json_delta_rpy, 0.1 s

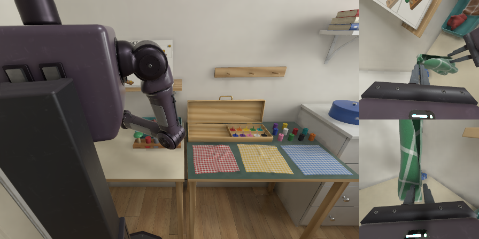R 535 80 1034, 75 58 -32, 64 -75 13, 20. L 532 149 1212, 78 -18 -60, -62 -30 -72, 2. Base. Camera -431 -201 1482, 86 -19 -48, -22 -97 -2

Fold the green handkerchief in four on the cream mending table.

{"right": {"position": {"x": -0.1, "y": 0.4, "z": -0.3}}, "left": {"grip": 0.05}}
